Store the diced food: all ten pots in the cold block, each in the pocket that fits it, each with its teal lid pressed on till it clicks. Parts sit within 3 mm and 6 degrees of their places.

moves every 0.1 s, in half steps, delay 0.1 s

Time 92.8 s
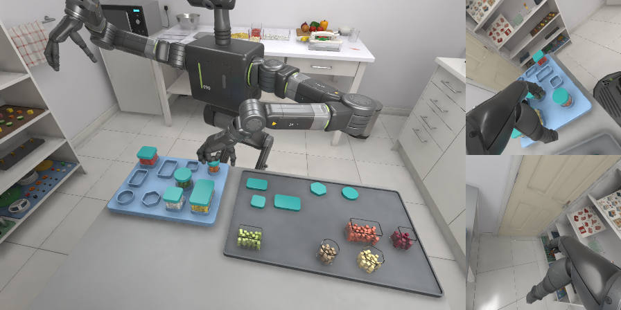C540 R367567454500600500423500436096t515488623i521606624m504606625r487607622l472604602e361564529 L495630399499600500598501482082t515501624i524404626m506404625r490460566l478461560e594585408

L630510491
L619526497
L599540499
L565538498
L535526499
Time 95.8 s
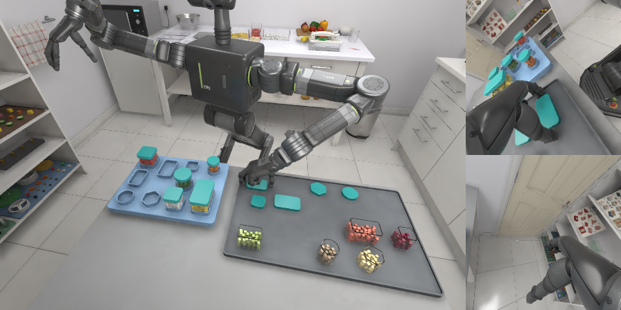C540 R367567454500600500423500436096t515488623i521606624m504606625r487607622l472604602e361564529 L523654397500600500598500481078t515499624i524406626m506406625r490460566l478461560e609583427

Lt500496500i500504500m500505500
Lt500495500i500504500m500505500
Lt500501500i500499500m500505500
Lt500493500i500503500m500503500r500500499l501500499
Lt501478499i499510500m500510499r500500497l501499498
Lt502464495i499517500m500516498l501500497
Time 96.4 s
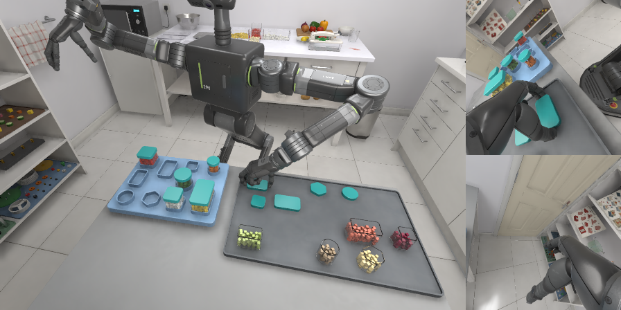C540 R367567454500600500423500436096t515488623i521606624m504606625r487607622l472604602e361564529 L523654397500600500598500481071t515496624i524410625m506410625r490460566l479461559e609582427

Lt502463494i499518499m500518497r500500497l501500497
Lt502462493i499520499m499520497r500500497l501500497
Li498521499r500500497
L500492500t503463493r500500497l500500498
L500480500r500500497l500500498
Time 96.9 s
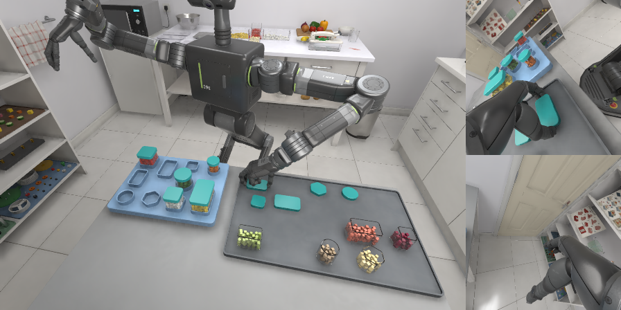C540 R367567454500600500423500436096t515488623i521606624m504606625r487607622l472604602e361564529 L523654397500600500598500481068t515493625i524410625m506410625r490460561l479461555e609582427

L497456491
L493430476m500520497r500499497l500499498
L490420446
L483430413
L477454386t502463493r500499499l500499499
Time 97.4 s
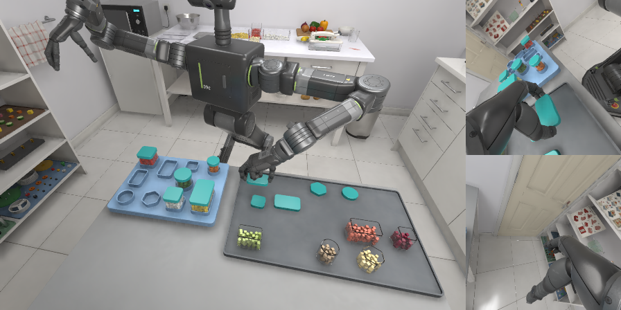C540 R367567454500600500423500436096t515488623i521606624m504606625r487607622l472604602e361564529 L522641390500600500598500481068t515493625i523410625m506410625r490459557l479460552e607583424

L473478371
L471494364e431516417
L471500364i499520499r499499499l500499499e422508419
L474498372
L478500385
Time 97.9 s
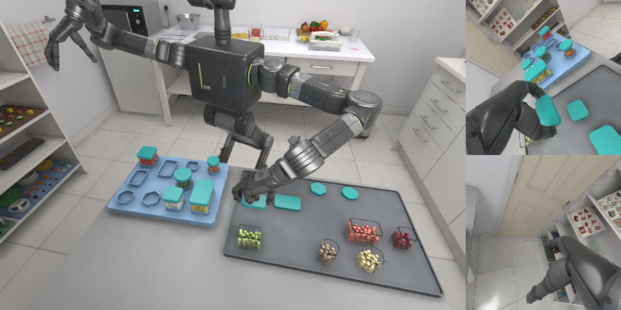C540 R367567453500600500423500436096t515488623i521606624m504606625r487607622l472604602e361564529 L515636358500600501598501481068t515493625i523410625m506410625r490458556l478459551e589587403

L483500411
L488500445
L496498476
L502498493
hold
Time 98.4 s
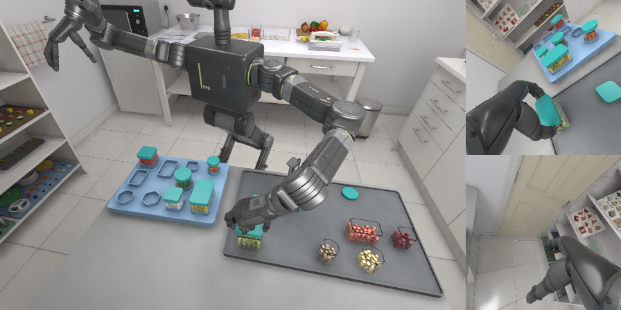C540 R367567453500600500423500436096t515488623i521606624m504606625r487607622l472604602e361564529 L512637342500600501598500481068t515493625i523410625m506410625r490458556l478458551e579588396

hold
hold
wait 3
L501498504t501463493r500499500
hold
hold
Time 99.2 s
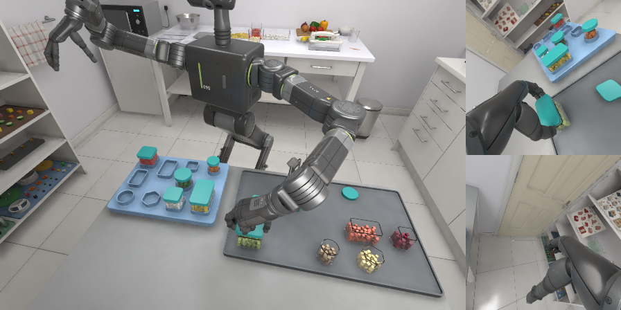C540 R367567453500600500423500436096t515488623i521606624m504606625r487607622l472604602e361564529 L513637342500600500598500481068t515493625i523410625m506410625r490457556l478458551e579588397

hold
L501500501
L503504500
L506508500
L504510501
L501510501
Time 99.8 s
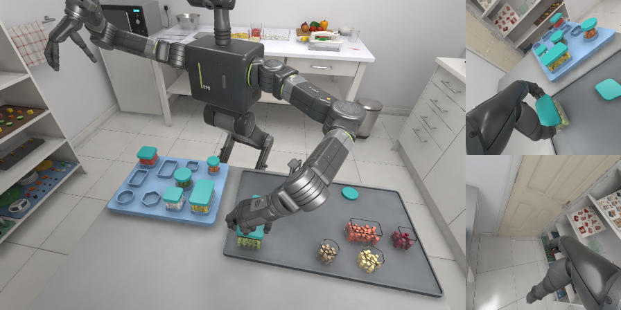C540 R367567453500600500423500436096t515488623i521606624m504606625r487607622l472604602e361564529 L513638342500600500598500481068t514493625i523410625m506410625r490457556l478458551e580589397

L499508501
L499510501
L500510503
L501510501
L501510501
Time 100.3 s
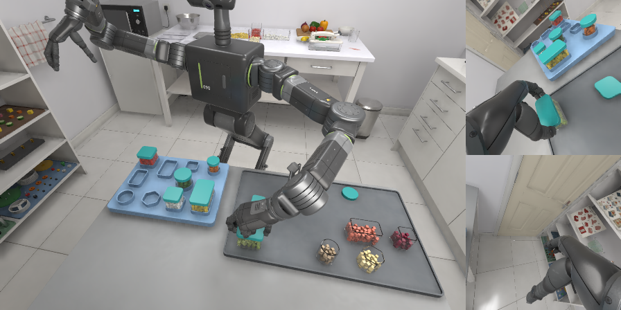C540 R367567453500600500423500436096t515488623i521606624m504606625r487607622l472604602e361564529 L513641342500600500598500481068t514493625i523410625m506410625r490457556l478458551e579590397

L501510501
L500510503
L500512503
L501516501
L501518501
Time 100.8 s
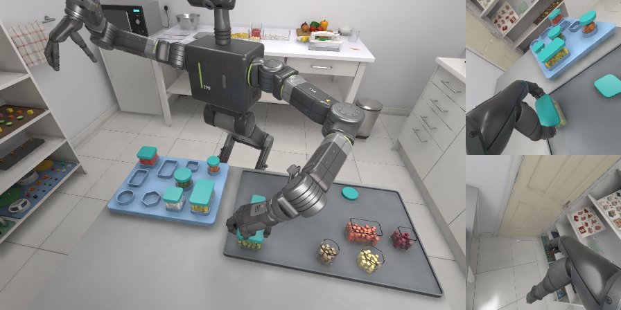C540 R367567454500600500423500436096t515488623i521606624m504606625r487607622l472604602e361564529 L513643342500600500598500481068t514493624i523411625m506411625r490457556l478458551e579590397

L501518501
hold
hold
L503506500
L501490501
L496460504500498500500e504480499
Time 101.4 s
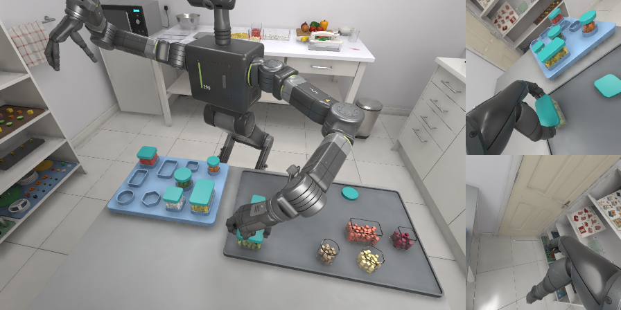C540 R367568454500600500423500436096t515488623i521606624m504606625r487607622l472604602e361564529 L513643342500600500598500481068t514494624i523411625m506411625r490457556l478458551e579590397

L486426508500494500500e507468502
L461402526500482500500
L436398543500470500500t504462493
L411404558500458500500
L396416565500450500500
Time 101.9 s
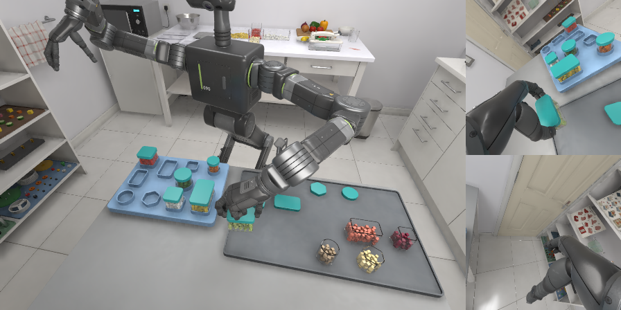C540 R367567453500600500423500436096t515488623i521606624m504606625r487607622l472604602e361564529 L502622349500600500600500499068t515494624i523411625m506411625r490457556l478458551e581583398

L387444570500448500500
L386470571499446501500e466472482
L387488570500446500500e451474475
L387494570500446503500e431472469
L388498571501446501500e407472464
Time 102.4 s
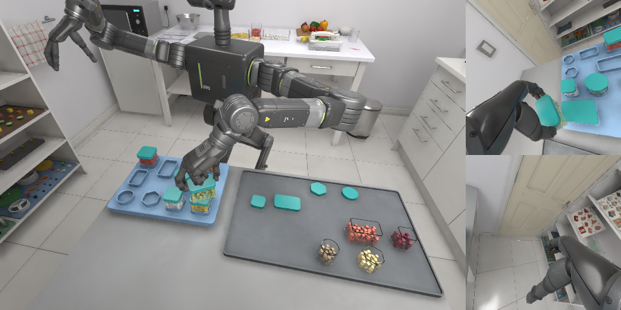C540 R367568454500600500423500436096t515488623i521606624m504606625r487607622l472604602e361564529 L474615366501600500590499543068t515494624i523411625m506411625r490457556l478458551e571576392

L387496570501446501500e389468465
L387496570500446500500e370468469
L387500570499444501500e352470479
L390504570499446501500e342476491
L390514570500446503500e334480507
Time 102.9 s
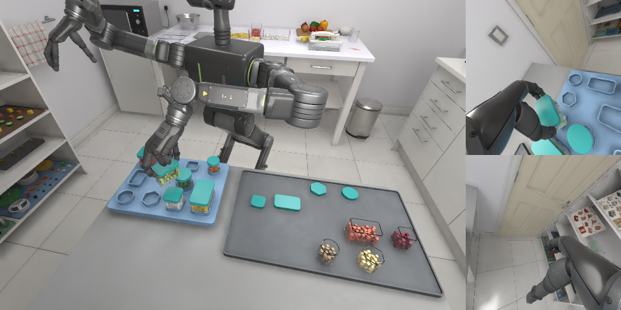C540 R367567453500600500423500436096t515488623i521606624m504606625r487607622l472604602e361564529 L445615382500600500562500579068t515494624i523411625m506411625r490457556l478458551e538569386

L390538570500446500500e328498521
L393554567500448500500e330516536
L403568563500452500500e345530547
L418564554499460501500e373534550
L448546536499474501500e416526539
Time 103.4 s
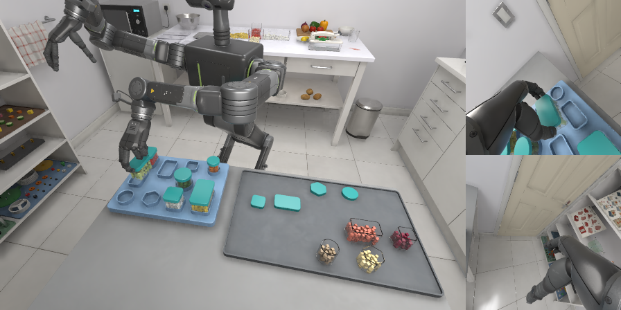C540 R366567454500600500423500436096t515488623i521606624m504606625r487607622l472604602e361564529 L419628398501600500524500597068t515494624i523411625m506411625r490457556l478458551e500573394

L476526521499486501500
L494506506500494503500
L501500501
hold
hold
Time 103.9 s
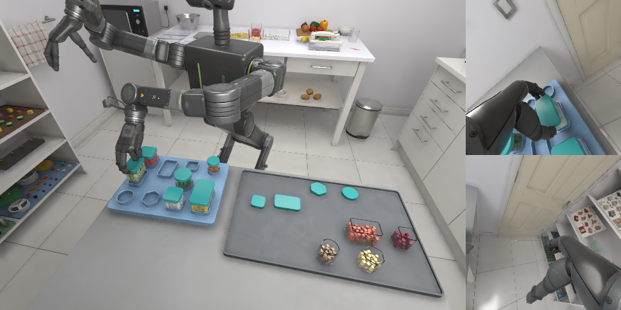C540 R367567453500600500423500436096t515488623i521606624m504606625r487607622l472604602e361564529 L415632400500600500517500598068t515494624i523411625m506411625r490457556l478458551e494575397

hold
L503500500
L503504500
L501508499500498500500
L501510499
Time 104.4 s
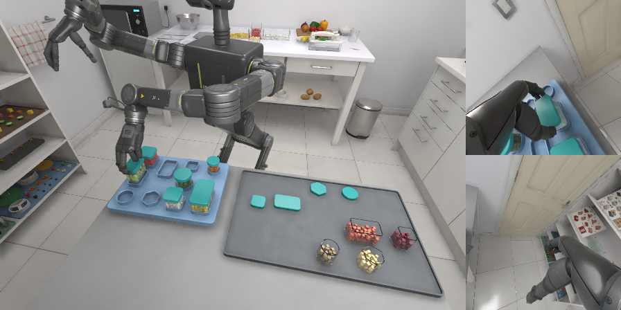C540 R367568454500600500423500436096t515488623i521606624m504606625r487607622l472604602e361564529 L415633400500600500517500599068t515494624i523411625m506411625r490457556l478458551e494576397

L503510500
L503510500
L503508500
L503508500500500500500
L501508501
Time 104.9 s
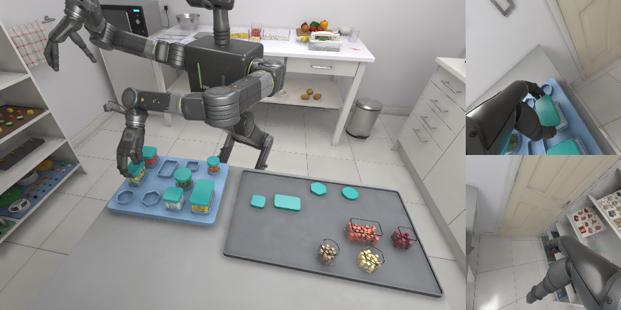C540 R367568454500600500423500436096t515488623i521606624m504606625r487607622l472604602e361564529 L415636400500600500517500599068t515494624i523411625m506411625r490457556l478458551e494577397

L501510501
L504508501
hold
hold
Lt501462493i499519499
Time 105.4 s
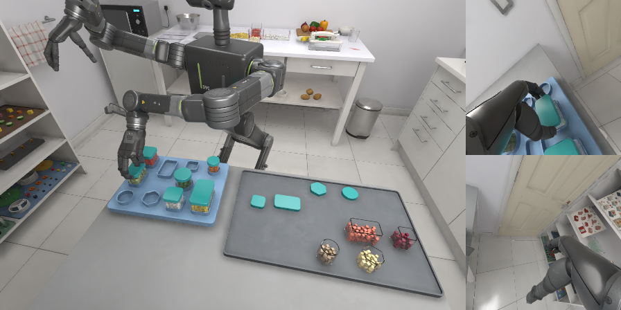C540 R367568454500600500423500436096t515488623i521606624m504606625r487607622l472604602e361564529 L415638400500600500517500599068t515494624i523411625m506411625r490457556l478458551e494579397

hold
Lt501471496i500515500m500514498
L503498500t500490500i500505500m500505500
Lt500501500i500499500m500499500
Lt500501500i499499500m500499500
Lt500501500i499498500m500498500
L501496501t500501500i500498500m500498500
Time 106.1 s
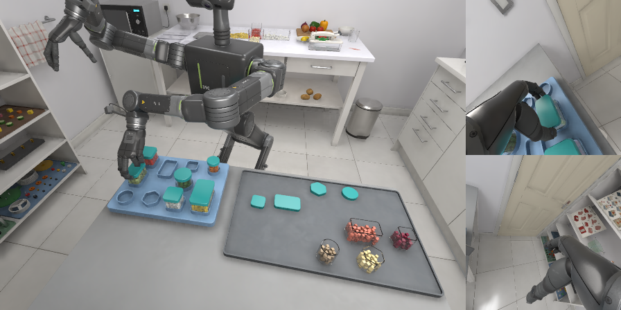C540 R367568454500600500423500436096t515488623i521606624m504606625r487607622l472604602e361564529 L415638400500600500517500599073t515497624i523409625m506409625r490457556l478458551e494579397

L501494501t501506500i500494500m500495500r500501501l500501501
L503484500m500495500r500501502
L509472497t500504500i500498500m500497500r500502506l501502505
L523460486t499500500i500502500m500501500r500501504l501501504
L544458474t500499500l501501506
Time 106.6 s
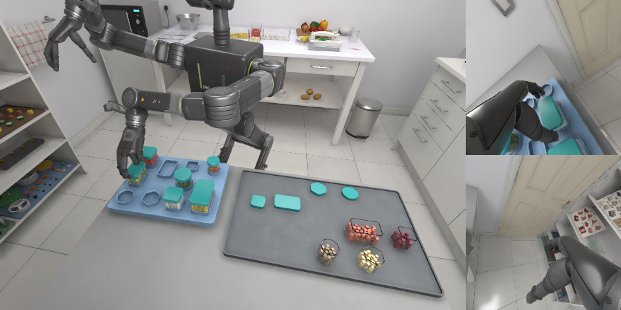C540 R367568454500600500423500436096t515488623i521606624m504606625r487607622l472604602e361564529 L417634399500600500517500599083t515502624i523405625m506404625r490459561l478460555e495576396

L576470455r500502503e574476465
L600486442t500499500r500502503l500501504e598484458
L617496437r500501503l500500502e620494457
L621498439500502500500r500500502e625498466
L624498444e629498476
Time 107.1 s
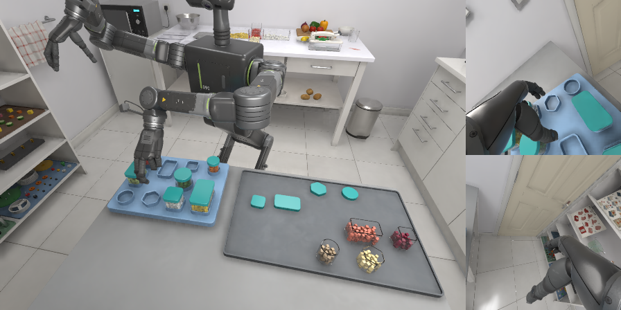C540 R367567453500600500423500436096t515488623i521606624m504606625r487607622l472604602e361564529 L440630386500600500517500599080t515501624i523406625m506406625r490461564l478461559e521573387

L625498451r500499501e629500487
L625500457r500499501e633500497
L627498461
L629498467
L632498473
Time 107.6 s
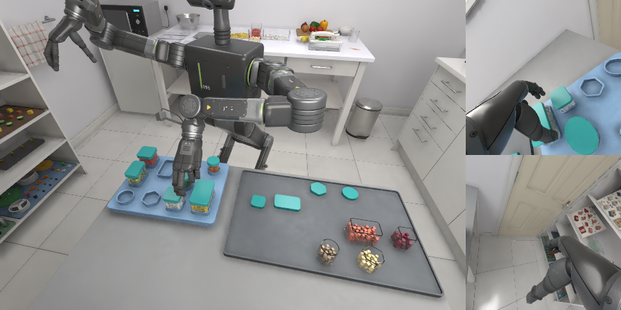C540 R367568454500600500423500436096t515488623i521606624m504606625r487607622l472604602e361564529 L471630375500600500518500598080t515501624i523406625m506406625r490460566l478461560e554574387

L632498478
L629498484501502499500
L630498491
L632498495
L634498501
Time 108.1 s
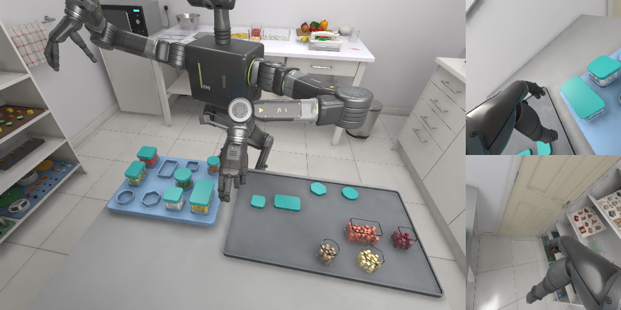C540 R367567454500600500423500436096t515488623i521606624m504606625r487607622l472604602e361564529 L504630372500600500519500598080t515501624i523406625m506406625r490460566l478461560e588579403

L634500507500500500500
L634504512
L631508515e589534639
Re499504499 L621524519e571538637
L603538520
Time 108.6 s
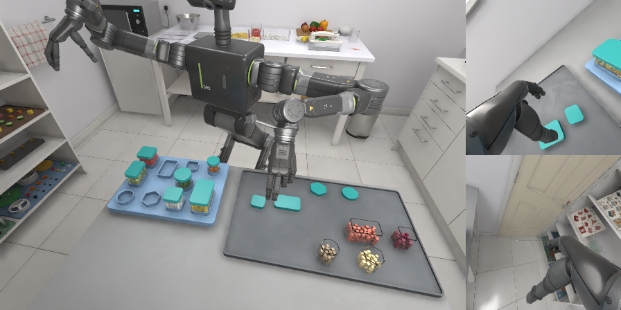C540 R367567454500600500423500436096t515488623i521606624m504606625r487607622l472604602e361564529 L537632375500600500519500598080t515501624i523406625m506406625r490460566l478461560e612587435

L568538515
L538528508
L513514502
hold
hold
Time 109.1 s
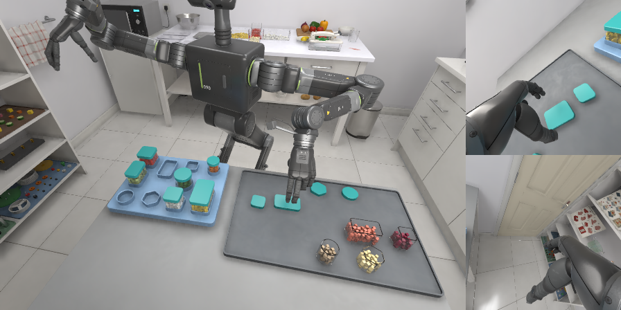C540 R367567454500600500423500436096t515488623i521606624m504606625r487607622l472604602e361564529 L547638377500600500519500598080t515501624i523406625m506406625r490460566l478461560e616589447

hold
hold
hold
L499498499
L497498497
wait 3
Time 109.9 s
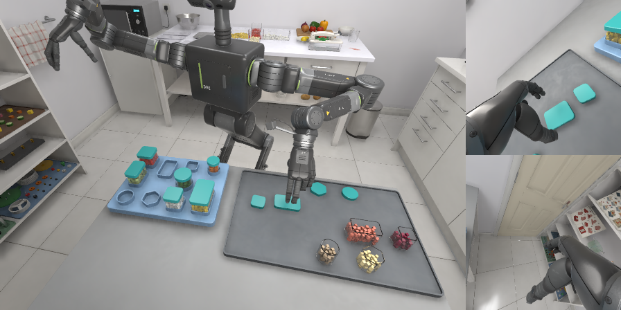C540 R367567454500600500423500436096t515488623i521606624m504606625r487607622l472604602e361564529 L546638377500600500519500598080t515501624i523406625m506406625r490460566l478461560e616589446

L499516499t500497500i500503500m500503500
L499536499t500495500i500505500m500505500
L499554499t500495500i500505500m500505500
L499560499t500495500i500505500m500505500
L499554499t500491500i500504500m500504500r500500499e500500492
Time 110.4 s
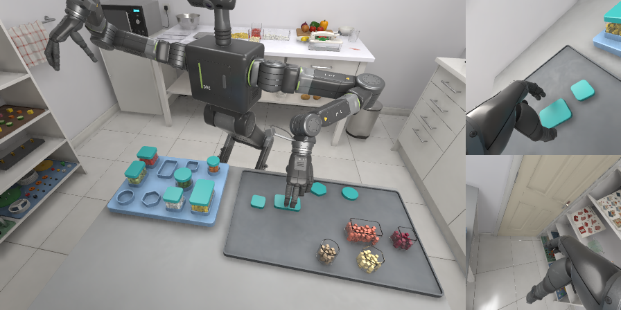C540 R367567454500600500423500436096t515488623i521606624m504606625r487607622l472604602e361564529 L546647377500600500519500598069t515496624i523412625m506411625r490460566l478461560e616588445

L500544500t500498500i500502500m500502500r500500501e499502493
L500528500e500502494
L500514500t500502500r500500501e500500497
Le501500499
hold
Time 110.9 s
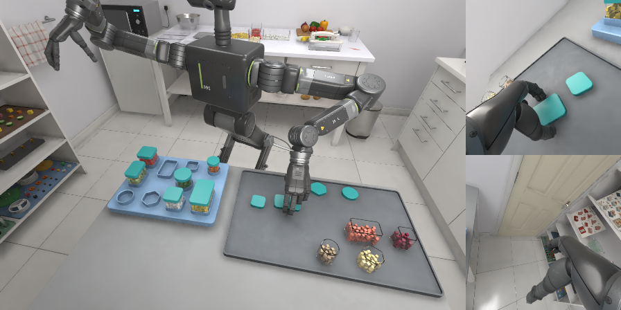C540 R367567454500600500423500436096t515488623i521606624m504606625r487607622l472604602e361564529 L546654377500600500519500598064t515493624i523414625m506413625r490460566l478461560e616588444

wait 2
Lt500495500i500505500m500505500
hold
Lt500495500i500505500m500505500
Lt500496500i500505500m500505500
Lt500496500i500505500m500505500
